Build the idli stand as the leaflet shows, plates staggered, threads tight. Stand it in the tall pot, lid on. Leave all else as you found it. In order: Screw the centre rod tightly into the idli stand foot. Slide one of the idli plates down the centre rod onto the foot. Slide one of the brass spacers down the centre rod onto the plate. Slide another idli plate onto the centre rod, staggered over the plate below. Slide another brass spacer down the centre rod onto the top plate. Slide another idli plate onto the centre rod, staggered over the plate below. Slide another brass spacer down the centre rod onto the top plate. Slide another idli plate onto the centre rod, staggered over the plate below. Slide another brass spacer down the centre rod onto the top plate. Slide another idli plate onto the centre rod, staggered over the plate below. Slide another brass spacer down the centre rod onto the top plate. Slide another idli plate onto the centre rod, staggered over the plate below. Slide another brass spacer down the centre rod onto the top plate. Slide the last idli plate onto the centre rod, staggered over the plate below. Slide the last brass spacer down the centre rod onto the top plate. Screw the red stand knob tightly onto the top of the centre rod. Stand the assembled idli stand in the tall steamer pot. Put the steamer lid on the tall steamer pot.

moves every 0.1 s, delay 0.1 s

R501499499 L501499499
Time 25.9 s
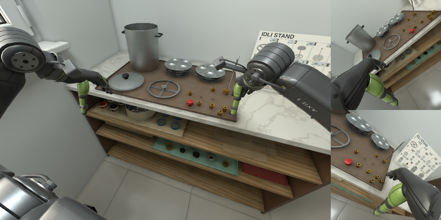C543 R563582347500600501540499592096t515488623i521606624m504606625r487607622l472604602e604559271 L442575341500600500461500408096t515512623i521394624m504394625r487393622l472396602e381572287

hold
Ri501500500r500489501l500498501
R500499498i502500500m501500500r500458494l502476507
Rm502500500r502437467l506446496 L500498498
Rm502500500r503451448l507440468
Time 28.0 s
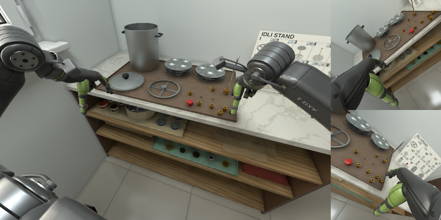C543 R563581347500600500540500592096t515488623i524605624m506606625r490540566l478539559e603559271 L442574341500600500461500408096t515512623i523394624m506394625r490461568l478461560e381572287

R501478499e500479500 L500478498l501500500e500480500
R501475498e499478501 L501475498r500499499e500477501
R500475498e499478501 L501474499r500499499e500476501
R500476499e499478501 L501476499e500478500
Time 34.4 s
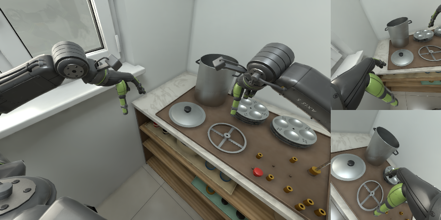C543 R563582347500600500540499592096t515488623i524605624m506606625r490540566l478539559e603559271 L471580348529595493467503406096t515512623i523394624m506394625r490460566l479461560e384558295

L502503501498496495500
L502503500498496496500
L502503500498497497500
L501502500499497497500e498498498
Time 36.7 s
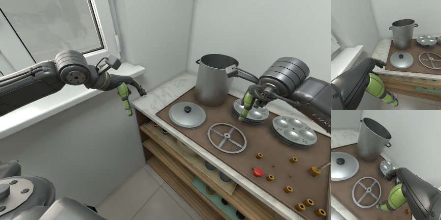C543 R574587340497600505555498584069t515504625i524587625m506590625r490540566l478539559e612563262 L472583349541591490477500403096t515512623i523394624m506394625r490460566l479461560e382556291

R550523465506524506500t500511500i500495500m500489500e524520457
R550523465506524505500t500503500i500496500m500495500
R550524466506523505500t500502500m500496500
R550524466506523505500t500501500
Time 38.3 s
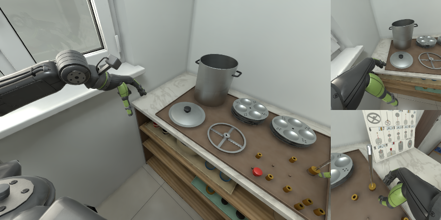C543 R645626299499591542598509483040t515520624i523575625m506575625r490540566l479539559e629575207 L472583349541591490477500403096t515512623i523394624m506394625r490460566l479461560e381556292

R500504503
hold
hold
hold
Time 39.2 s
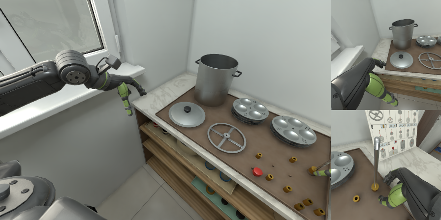C543 R645629301499591542598509482040t515520624i523575625m506575625r490540566l479539559e628576209 L472583349541591490477500403096t515512623i523394624m506394625r490460566l479461560e381556292

hold
hold
R502503507t500503500i500499500m500499500r500500499
R504507514t500509499i500496500m500497500r500500498l500500499
R504509516500500501500t500503500i500498500m500499500r500500499l499500500
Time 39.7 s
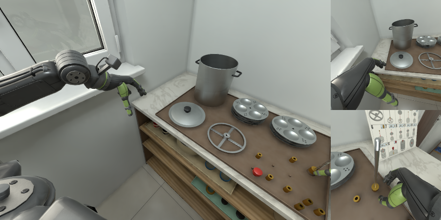C543 R646629302499591542598509482039t515520624i523574625m506574625r490540566l479539559e628577210 L472583349541591490477500403096t515512623i523394624m506394625r490460566l479461560e382556292

R503510514t500508498i500496499m500496499r500500498l500500498
R502510508t500502500i500496500m500496500r500500501l500500501
R501508503t500501501
R500504501t500500502i500497501m500497501
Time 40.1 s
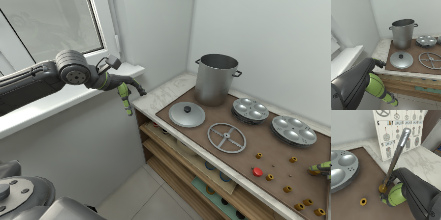C543 R647634308498591542598510482027t515528623i523570625m506570624r490540565l479539558e627580216 L472583349541591490477500403096t515512623i523394624m506394625r490460566l479461560e381556292

R500501500t500502500i500501500m500496500
Rt500505500i500502500m500496500
Rt500502500m500501500
Rt500508498i500494499m500497499r500500499l500500499
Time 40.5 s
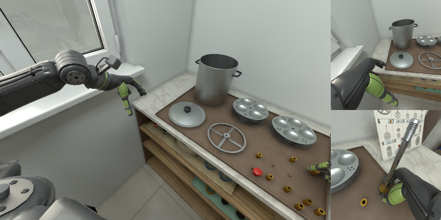C543 R647635309498591542598510482025t515529625i524570625m506567625r490540566l478539560e627581217 L472583349541591490477500403096t515512623i523394624m506394625r490460566l479461560e381556292

Rt501516495i499489498m500492497r500500497l501500497
Rt502522492i499487497m500488496
Rt502517494i499491498m500490496r500500497l501501497
Rt501514496i499493498m500492497r500500497
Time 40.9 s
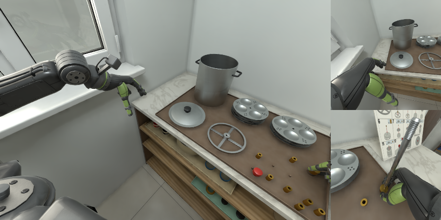C543 R647635309498591542598510482021t515531624i524566625m506567625r490540563l479539557e627581217 L472583349541591490477500403096t515512623i523394624m506394625r490460566l479461560e381556292

Rr500500497l500500498
R500498499r500500497l500500498 L500500499t500495501i500507501m500506500
R500492499r500500497l500500498 L505503498501504501500t500488501i500515501m500512500
R499484499 L512508496503509502500t500487501i500514501m500512500
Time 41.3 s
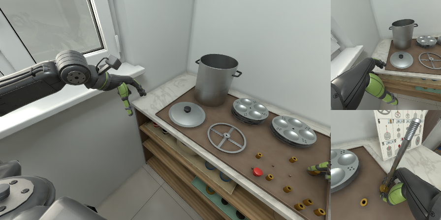C543 R647635309498591542598510482021t515530624i524566625m507567625r491540560l479540554e627581217 L472583349541591490476500403095t515509624i523400625m506398625r490460566l479461560e381556292

R496481501500497500500t502515495r500501498l500501498 L520514495505516504500t500487500i501511500m500512500
R492483505500494500500t502514495 L529520492507522506500t500488500i501511500m500512500
R483488510500488500500 L537527491509528508500t500487500i500510500m500512500
R474492516500481500500t502515496r499501499l500501499 L544533490510532510500t500488500i500511500m500512500
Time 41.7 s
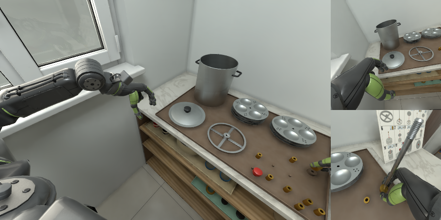C543 R645628310496591541599510489021t515531624i524567625m507567625r491541557l479541552e627579217 L483591347530595488450505414061t515492624i524417626m506414625r490460566l479461560e386561299

R465493522500474500500t502517495i499491498m499491497 L545533489510533510500t500489500i500512500m500512500
R456492527501469500500t502519494i498490497m499490496r499501499 L543531489510532509500t500490500i500512500m500512500
R450492530501465500500t503520493m499489496r500501499 L538528489510529507500t500491500i500506500m500505500
R445491533501462501500r500502499 L534526490508526507500t500497500i500504500m500505500
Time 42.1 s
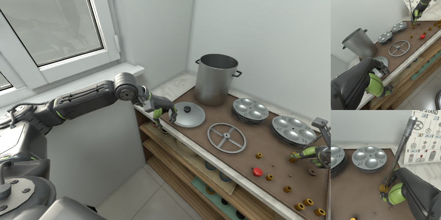C543 R627626321479591536595510530021t515531624i524567625m506567625r490542556l478542551e627579219 L502607342510599492414505449033t515478624i524431626m506429625r490460566l479461560e402575313

R445490534501462501500 L529523493507522506500t500497500m500504500e532512516
R447491533501464500500 L525522495506517504500t500497499i500504499m500503499
R450492531500466500500 L519522498503510502500t501487497i499507498m500506498r500500497l500500498
R454492529500468500500 L515521500501504501500t500499500i500499500m501500500r500500499l500501500
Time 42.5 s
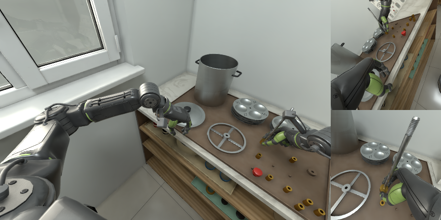C543 R603623335463591519564510576021t516531624i523567625m505566625r490543556l478542551e624580230 L514618340500600499403500477023t515473624i524435625m506434625r490460566l479461560e416581320

R459492526501471500500t501519493i499489497 L510516500l500500501
R462493522501474500500 L505511500m500498501r500500501l500500501
R466494519501477500500 L502504500i500499500
R471495517501480500500 L500500499
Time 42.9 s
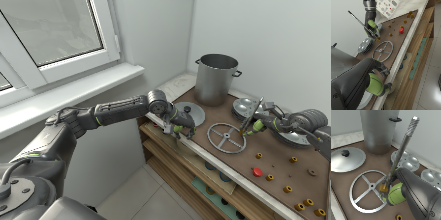C543 R585621346458591502526510596020t516531624i523567625m505566625r490543556l478542551e618580245 L518625340499600500402499479024t515473624i524434625m506434625r490460566l479461560e421585321

R476497515501483500500
R480501512500487500500
R487508507500492500500
R493514502501496500500
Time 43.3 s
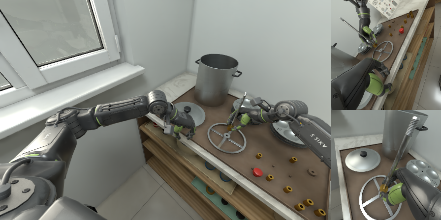C543 R575621352459591492503510599020t516531624i523567625m505566625r490543556l478542551e611580256 L518625340500600500402500479024t515473624i524434625m506434625r490460566l479461560e422586321

R498514499501498500500t500519494
R500510499
R500505499
hold
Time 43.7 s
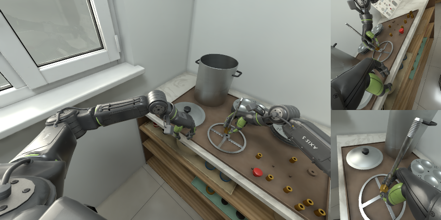C543 R574627353459591491500510600021t515531624i523566625m505566625r490543556l478542551e609582258 L518625340500600500402500479024t515473624i524434625m506434625r490460566l479461560e422586321

hold
hold
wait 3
R500498498
hold
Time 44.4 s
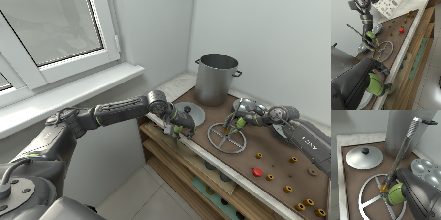C543 R574627352459591492500510600021t515531624i523566625m505566625r490543556l478542551e609583257 L518625340500600500402500479024t515473624i524434625m506434625r490460566l479461560e422586321

R500498498 L499499499
hold
L500499499
hold
R501501498502500499500
R503503497505500498500
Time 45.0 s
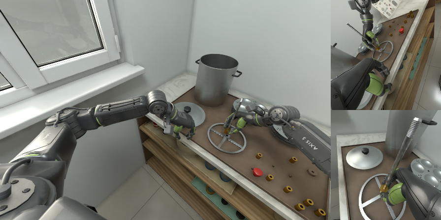C543 R574627352459591492501509600021t515531624i523566625m505566625r490543556l478542551e609583257 L518625340500600500402500479024t515473624i524434625m506434625r490460566l479461560e422586321

R503504496505500498500
R502504496504500499500
R501504498
R501504499
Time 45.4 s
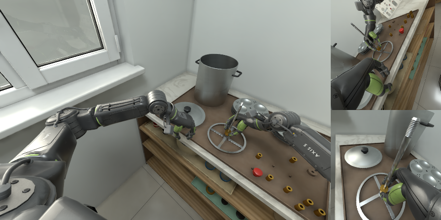C543 R575630351461592498501503600021t515531624i523566625m505566625r490543556l478542551e611585254 L518625341500600500402500479024t515473624i524434625m506434625r490460566l479461560e421586321

R500503499
R499502498
hold
R500500499
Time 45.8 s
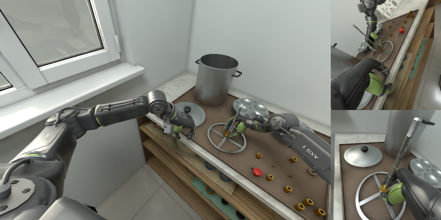C543 R576632351461592498501503600020t515531624i523566625m505566625r490543556l478542551e611585254 L518625341500600500402500479024t515473624i524434625m506434625r490460566l479461560e422586321

hold
hold
R500500499500510499500t502517495i499491497m501490496
R499500498500520499500t502515495m501491496
R499500497500529500500t501514496i499492498m500492497e500511492
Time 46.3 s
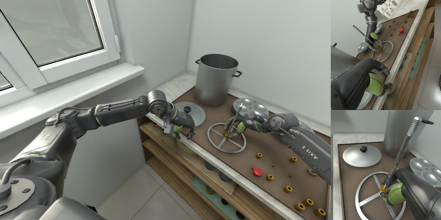C543 R576632352462592500506503600020t515530624i524566625m506566625r490543556l478542551e611585253 L518625341500600500402500479024t515473624i524434625m506434625r490460566l479461560e422586321

R499500497500534500500i499493498m500493497
R499500497500537499500t501513496
R498500497500538499500
R499500498500538500500t500512497
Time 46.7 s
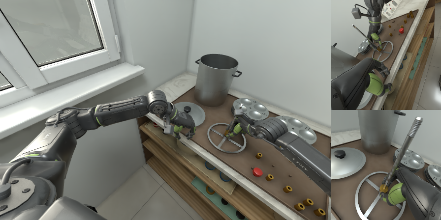C543 R576632351466592518552503585021t515530624i524566625m507566625r490543556l478542551e610590251 L518625341500600500402500479024t515473624i524434625m506434625r490460566l479461560e422586321

R499500498500538500500i499494498e479507520
R498500498500538499500m499494498e480493528
R498500499499536499500t501513497e481481533
R500499499499531499500e482479530
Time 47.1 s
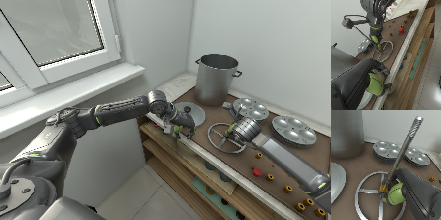C543 R575632351481592534590503543021t515529624i524566625m507566625r490543556l478542551e603592259 L518625341500600500402500479024t515473624i524434625m506434625r490460566l479461560e422586321

R501500498499525500500t501510497i499496499m500496498e485482523
R502500498501514503500t500504499i500499500m500499499e496486511
R503499498502503507500t500499500i500501500m500502500e508489499
R504500498501489506500t500497500i500503500m500503500
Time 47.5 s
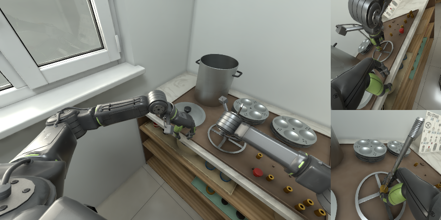C543 R575632351492592539600505509022t514529624i524566625m506566624r490543556l478542551e598584268 L518625341500600500402500479024t515473624i524434625m506434625r490460566l479461560e422586321

R504500498499476502500i500504500m500503500
R504500499499465501500i500501500
R503499500500457501500
R502498501500454501500e523493476
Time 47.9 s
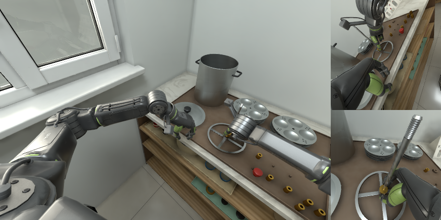C543 R576632351476591534592510539029t515525624i524569625m506569624r490543556l478542551e607581261 L518625341500600500402500479024t515473624i524434625m506434625r490460566l479461560e422586321

R502498501500455501500
R502498501500460501500t500499500i500501500r500498504l501498502
R501497502501465501500
R500497502501467501500t500504500i500502501m500497501r500498509l501498508
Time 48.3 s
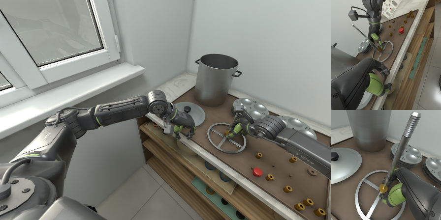C543 R576632351460591511549511586029t515525624i524568625m506569624r490543557l478541552e614577254 L518625341500600500402500479024t515473624i524434625m506434625r490460566l479461560e421586321

R500497502501469501500l500499507
R499497502501473501500m500496500
R499499500501484500500t500499500m500495500
R499499499501496500500t501500500i500498500m500499500
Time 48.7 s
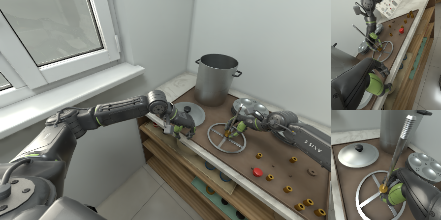C543 R576632352458591493506511599026t515528624i524571626m506566625r490541565l479539559e612576257 L518625341500600500402500479024t515473624i524434625m506434625r490460566l479461560e422586321

R499499497500511500500t501507498i500496499m500498499r500500499l500500499
R499500496500523500500t501512497i499494499m500496498r500500497l501500497e507498492
R500500495500529499500t502514496i499494498m500493497e506502491
R499500496500532499500t502512497r500500497l501501497e502504495
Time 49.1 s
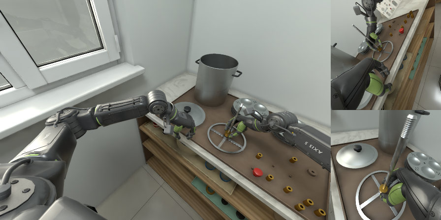C543 R576632351458591499519510598022t514529624i524567625m506566625r490541564l479539558e614576255 L518625340500600500402500479024t515473624i524434625m506434625r490460566l479461560e421586321

R499500497499535500500t502510498m500492497r500500497e497506501
R499499497499539500500l500500498
R498499497500543500500t502512497i499495499r500500497l500500498
R498499497500545499500l500500498
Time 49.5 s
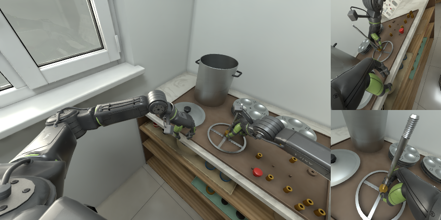C543 R576632351463591519565510575022t515529624i523567625m506566625r490541561l479540555e613578255 L518625341500600500402500479024t515473624i524434625m506434625r490460566l479461560e422586321

R498499498500544499500r500501497l500501498
R499499499500538500500l500501498
R499499499500529500500t501509498i500497500m500495499
R500498499500516500500t501503500i500499500m500499500r500499501l500499501e486498514
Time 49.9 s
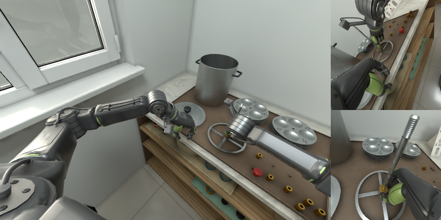C543 R576632351482591538597510522021t514529624i523566625m506565625r490541558l478541552e603583264 L518625341500600500402500479024t515473624i524434625m506434625r490460566l479461560e422586321

Rt501499500i500501500m500501500l500499501
R502499499500501500500t501497500i500503500m500504500
hold
Ri500501500
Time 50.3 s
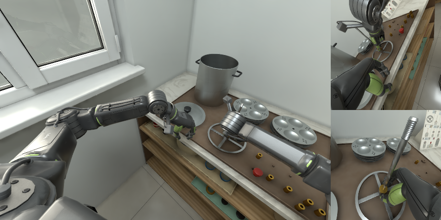C543 R576632351488591540599510508026t514526624i523568625m506567625r490540558l478540553e600582267 L518625341500600500402500479024t515473624i524434625m506434625r490460566l479461560e422586321

Rt501500500i500499500
hold
R500499499500497500500
R501499499500487500500
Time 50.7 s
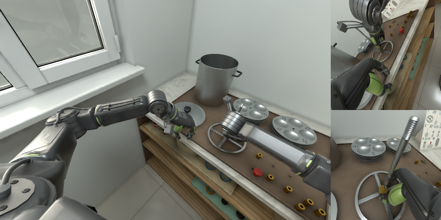C543 R576632351488591540599510508029t514525624i523568625m506569625r490540559l478540553e600582267 L518625341500600500402500479024t515473624i524434625m506434625r490460566l479461560e422586321

R502499499500475500500
R503499500500464501500t500499500i500501500m500501500r500500503l500500502
R504499501500457501500r500500504l500500503
R503499501500455501500i500502500r500499503
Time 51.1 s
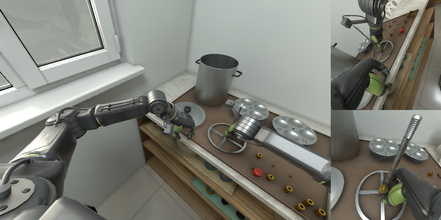C543 R576632351472591530587510549029t515525624i523569625m506570625r490540560l478540554e608580261 L518625341500600500402500479024t515473624i524434625m506434625r490460566l479461560e422586321

R502499501500455501500t500499500r500500502
R501498502501461501500r500500502l501500502e509486494
R501498502501467501500r500500502
R501497502501469501500t501505500i500496500m500495500r500500503l501499503
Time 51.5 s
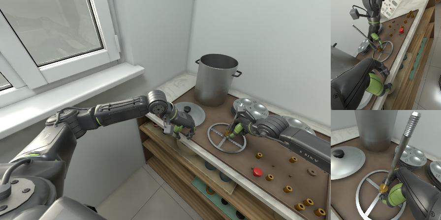C543 R576632351459591508541511590031t514524624i524570625m506570625r490540563l478540557e615574255 L518625341500600500402500479024t515473624i524434625m506434625r490460566l479461560e421586321

R500497502501470501500
R499497501501474500500i500496500m500495500
R498499499501485500500t500504500i500501500m500499500
R498499498500498500500t500503499i500498499m500498499
